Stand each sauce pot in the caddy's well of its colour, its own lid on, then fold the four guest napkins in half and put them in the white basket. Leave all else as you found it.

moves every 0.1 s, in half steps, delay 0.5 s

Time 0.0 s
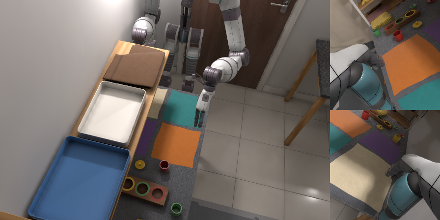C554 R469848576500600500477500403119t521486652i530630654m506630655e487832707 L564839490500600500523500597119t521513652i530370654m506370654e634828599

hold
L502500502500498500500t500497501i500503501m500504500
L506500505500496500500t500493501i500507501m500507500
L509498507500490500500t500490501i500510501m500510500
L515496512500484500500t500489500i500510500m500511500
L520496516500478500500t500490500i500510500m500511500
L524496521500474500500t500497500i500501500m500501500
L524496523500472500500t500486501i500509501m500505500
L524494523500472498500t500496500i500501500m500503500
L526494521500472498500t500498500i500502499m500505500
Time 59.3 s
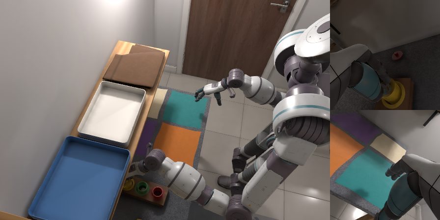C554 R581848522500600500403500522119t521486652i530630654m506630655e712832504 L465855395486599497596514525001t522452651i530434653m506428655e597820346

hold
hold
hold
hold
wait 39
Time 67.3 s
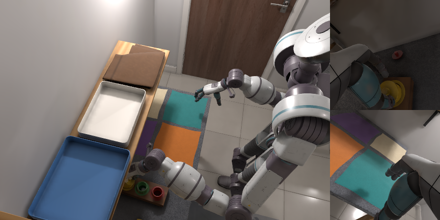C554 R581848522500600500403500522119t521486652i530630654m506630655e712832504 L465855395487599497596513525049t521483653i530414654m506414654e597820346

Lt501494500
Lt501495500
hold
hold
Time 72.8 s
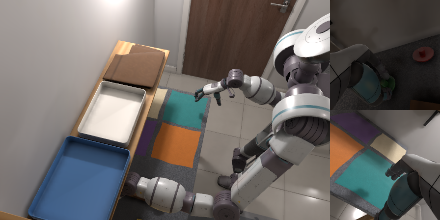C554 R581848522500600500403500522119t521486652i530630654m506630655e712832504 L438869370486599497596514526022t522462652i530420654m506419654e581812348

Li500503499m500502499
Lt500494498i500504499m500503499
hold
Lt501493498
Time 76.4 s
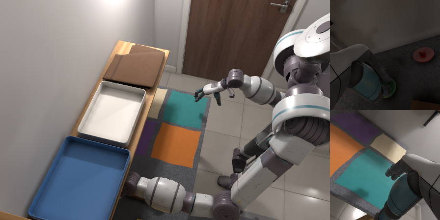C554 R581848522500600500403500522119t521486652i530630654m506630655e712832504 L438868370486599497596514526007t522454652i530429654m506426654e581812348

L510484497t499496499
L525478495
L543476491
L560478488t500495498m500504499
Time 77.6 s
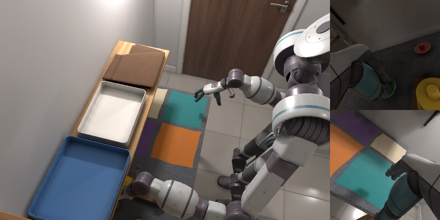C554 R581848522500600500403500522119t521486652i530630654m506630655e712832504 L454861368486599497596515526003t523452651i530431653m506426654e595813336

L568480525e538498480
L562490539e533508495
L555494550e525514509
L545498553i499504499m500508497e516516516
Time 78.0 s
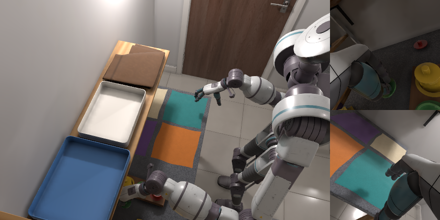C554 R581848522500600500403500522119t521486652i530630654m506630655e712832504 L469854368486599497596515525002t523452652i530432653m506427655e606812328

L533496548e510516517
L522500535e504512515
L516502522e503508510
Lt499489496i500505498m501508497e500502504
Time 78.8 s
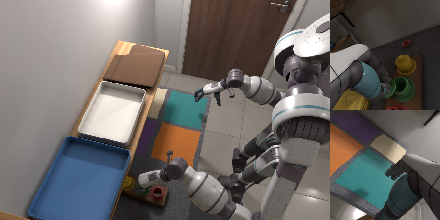C554 R581848522501600500403501522119t521486652i530630654m506630655e712832504 L491849383486599497596514525002t523452652i529432654m505427655e618816328

hold
L498500504
L495502508i500503499m501509496
L488504515
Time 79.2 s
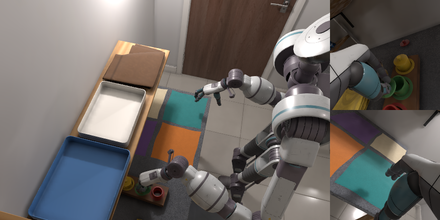C554 R581848522500600500403500522119t521486652i530630654m506630655e712832504 L491848384487599497596514525002t523452652i530433653m505427655e618816328

L484508520
L480512518
L483518512t498493498i500501500m501508497
L487514507
L494512503
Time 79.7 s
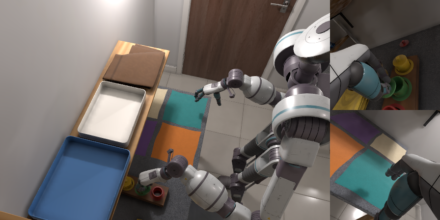C554 R581848522500600500403500522119t521486652i530630654m506630655e712832504 L491849385487599497596514525001t523452652i530433653m505427655e618817329

L498508502
L500508502
L500510500
L500510500
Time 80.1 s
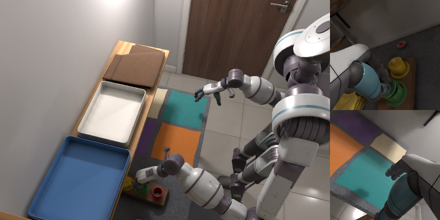C554 R581848522501600500403500522119t521486652i530630654m506630655e712832504 L487851388487599497596514525002t523452652i530432654m506427655e614819333

L500510498
L500512498t499490497
L500512498t499489496i499502499m500508496
Lt499488495m500509496
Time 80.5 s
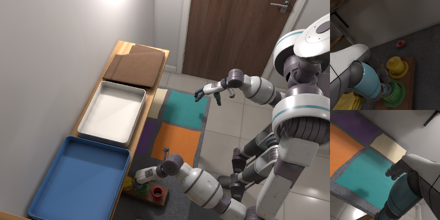C554 R581848522500600500403500522119t521486652i530630654m506630655e712832504 L486854389487599497596514525002t523453653i530433654m506427655e614819334

hold
Lt499489496i500503499
Lt499492497i500502499m501507497
L498508498t500497499i500501500m501502499
L498506498t500501500i500499500m500499500
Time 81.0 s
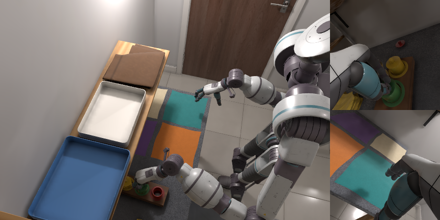C554 R581848522500600500403500522119t521486652i530630654m506630655e712832504 L486854389486599497596514525001t523452652i530433654m505427655e615820334

L500504498
L500502498t500501500i500499500m500499500
Lt500501500i500498500
L498500498t500504500i500496500m500497499
Lt499509501i500490501m500494500
L500498498t499515501i500485501m500490500
Lt499520501i500486501m501490500
Lt499518501i500492501m501494500
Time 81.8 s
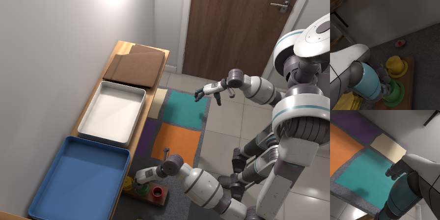C554 R581848522501600500403500522119t521486652i530630654m506630655e712832504 L486854389486599497596514525004t523453652i530432653m505426655e615820334

Lt500505500i500497500
Lt500497500
hold
L500492500
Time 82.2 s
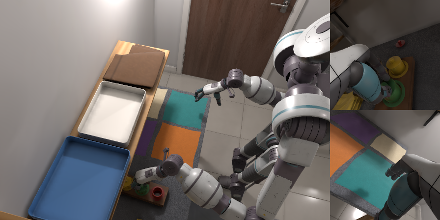C554 R581848522500600500403500522119t521486652i530630654m506630655e712832504 L486854389487599497596514525020t522460652i530422654m505419655e614820334

L498482498
L492472483e488486483
L486472466e487480474
L472484447e487476472
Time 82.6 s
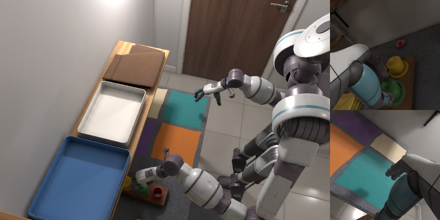C554 R581848522500600500403500522119t521486652i530630654m506630655e712832504 L486854389487599497596514525039t522473653i530414655m506413655e615819334

L455500433e484476476
L442516437e475482487
L435528451e468490503
L429538468e460498518
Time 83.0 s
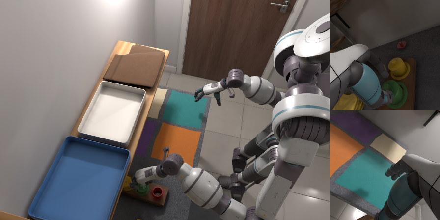C554 R581848522500600500403500522119t521486652i530630654m506630655e712832504 L486850387486599497596514525037t522471653i530414654m506413655e613818333

L425544484e454502531
L426548498e449506541
L423542510
L419536519
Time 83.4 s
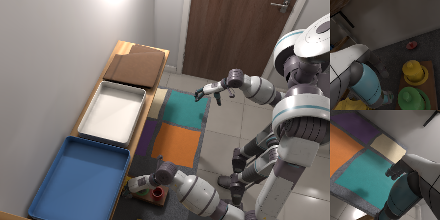C554 R581848522500600500403500522119t521486652i530630654m506630655e712832504 L479849376487599497596514525037t522471653i530414654m506413655e610814328

L417528525
L414518529
L416514533
L419510542
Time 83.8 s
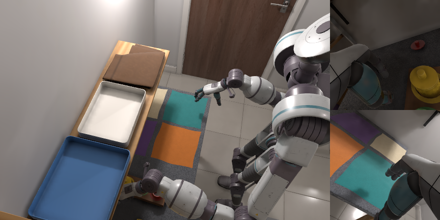C554 R581848522500600500403500522119t521486652i530630654m506630655e712832504 L461858370487599497596513525037t522471653i530414654m506413655e600813333

L426506552
L438504556498500502500
L448500551
L466500539
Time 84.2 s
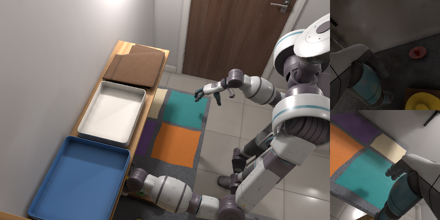C554 R581848522500600500403500522119t521486652i530630654m506630655e712832504 L444865374487599497596513526037t522471653i530414654m506413655e585813346

L479498526
Le489494505
L498500504
hold
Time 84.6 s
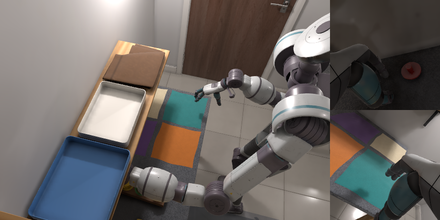C554 R581848522501600500403500522119t521486652i530630654m506630655e712832504 L428867383487599497596513526037t522471653i530414654m506413655e571810360

hold
hold
hold
L500500504
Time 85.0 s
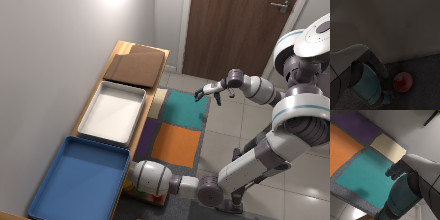C554 R581848522501600500403500522119t521486652i530630654m506630655e712832504 L423867389487599496596514526037t522471653i530414654m506413655e565808366

L499502512t500496500i500502500m500502500
L495502524t500499500i500501500
L492502533t500498500i500501500
L490502539t500501500
L492506537
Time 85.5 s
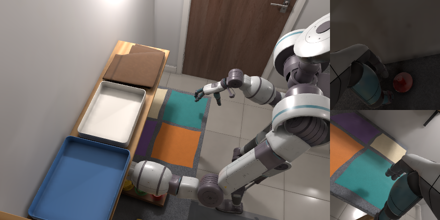C554 R581848522500600500403500522119t521486652i530630654m506630655e712832504 L422867389486599496596514526037t522471653i530414654m506413655e565808366

L495506528
L496504516
hold
L500502502
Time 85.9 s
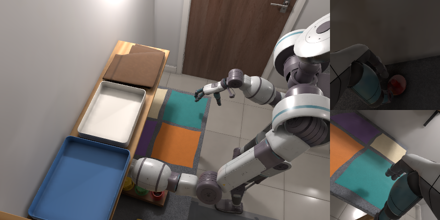C554 R581848522500600500403500522119t521486652i530630654m506630655e712832504 L421867395487599496596514526033t522468653i530415654m506415655e564808369

hold
hold
hold
hold
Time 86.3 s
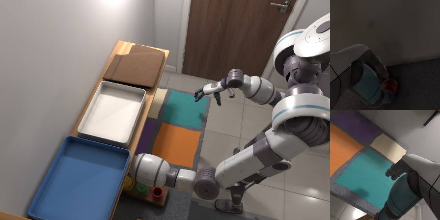C554 R581848522500600500403500522119t521486652i530630654m506630655e712832504 L420868400487599496596514526034t522469653i530415654m506415655e562807374

Lt500497500i500503500m500504500
Lt500496500i500504500m500505500
Lt500496500i500504500m500505500
Lt500496500i500504500m500505500
Li500504500m500505500
Lt500502500i500504500m500505500
Li500505500m500505500
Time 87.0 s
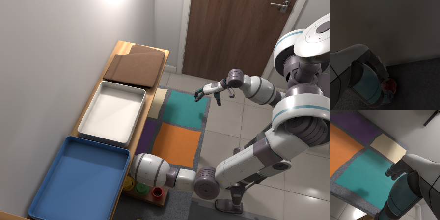C554 R581848522500600500403500522119t521486652i530630654m506630655e712832504 L420868400487599496596514526031t522468653i530416654m506417655e562807374

Li500505500m500505500
Li500505500m500505500
Li500505500m500506500
Li500505500m500506500
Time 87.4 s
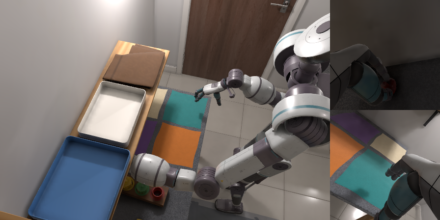C554 R581848522500600500403500522119t521486652i530630654m506630655e712832504 L420868400487599496596514526021t522464653i530422654m506424655e562807374

Li500505500m500501499
Lt500495499i500501499m500501499
Lt500490498i500504498m500502498
Lt500489498i500504498m500503499
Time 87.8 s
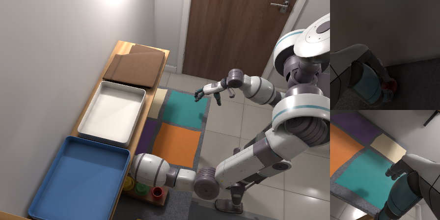C554 R581848522500600500403500522119t521486652i530630654m506630655e712832504 L420868400487599496596514526018t522467653i530427655m506429655e562807374

L500500500t500494499i500503499
Lm500502500
Lt500496499i500503499
Lt501494499i500504499m500503499
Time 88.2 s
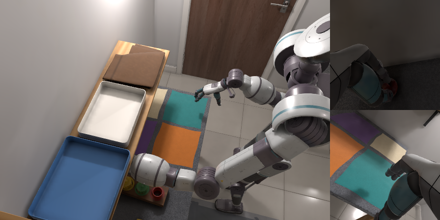C554 R581848522500600500403500522119t521486652i530630654m506630655e712832504 L420868400487599496596514526014t522466653i530431654m506432654e562807374

hold
Lt501493499i500504499m500504499
Li499505499
Lm501505499
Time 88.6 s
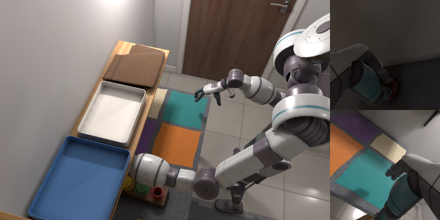C554 R581848522500600500403500522119t521486652i530630654m506630655e712832504 L420868400487599496596514526007t522461652i530433653m506434654e562808374

Lt500492498i499506498m501505498
hold
Li500505498
hold
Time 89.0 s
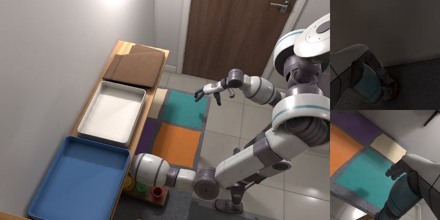C554 R581848522500600500403500522119t521486652i530630654m506630655e712832504 L420868400487599496596514526005t522460652i530434654m505435654e562808374

hold
L502496498
L503492494
L505490487
L510488479
L515492469
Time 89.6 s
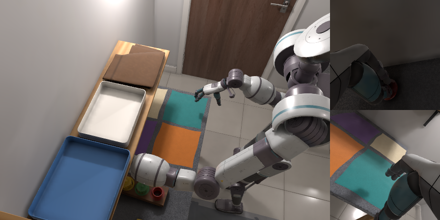C554 R581848522500600500403500522119t521486652i530630654m506630655e712832504 L420868400487599496596514526005t522460653i530435654m506435655e562807374

L514496461
L512498463t500490497m500505497
L509500469t500489497i500506498m500506497
L506502479t500487497i500507498
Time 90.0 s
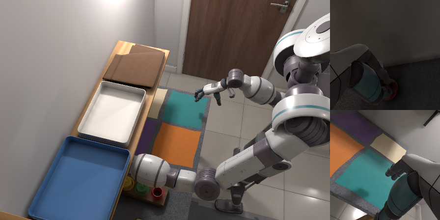C554 R581848522500600500403500522119t521486652i530630654m506630655e712832504 L421867398487599496596514526005t522460653i530435654m506436655e563808373

L503500486
Lm501506497
L500500498t500492498i499504499m501505498
hold
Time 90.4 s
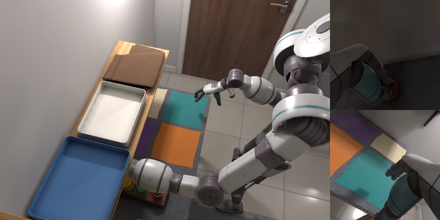C554 R581848522500600500403500522119t521486652i530630654m506630655e712832504 L424865391486599496596514526004t522460653i530435654m506436655e566809367

hold
Li500504498
hold
L504500496
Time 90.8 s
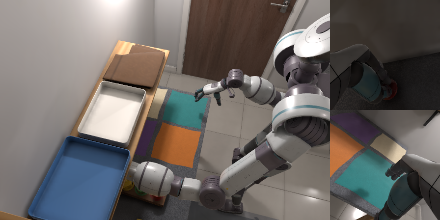C554 R581848522500600500403500522119t521486652i530630654m506630655e712832504 L425866388486599496596514526003t522459653i530436654m505436655e567809364

L509500491
L518500478
L530498465
L543498454
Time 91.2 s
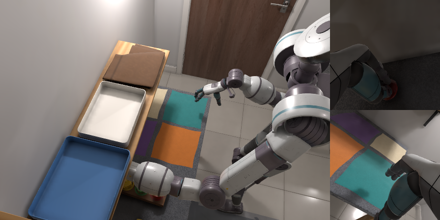C554 R581848522500600500403500522119t521486652i530630654m506630655e712832504 L425866388487599496596514526004t522460653i530435654m506435655e567809364

L553496453e549510439
L563496455
L569494461t500490497i499505498m500507497
L570488467t500489496i499506497m501507496
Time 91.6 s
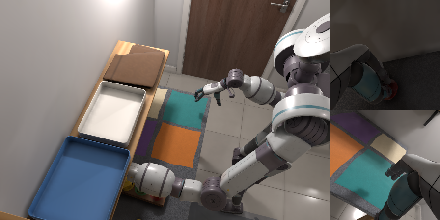C554 R581848522500600500403500522119t521486652i530630654m506630655e712832504 L426866386486599496596514526004t522460653i530435654m506435655e569810362

L569482471t500488496m501507496
L571480473
L573478478i500506498e558494446
L573474480e556490446
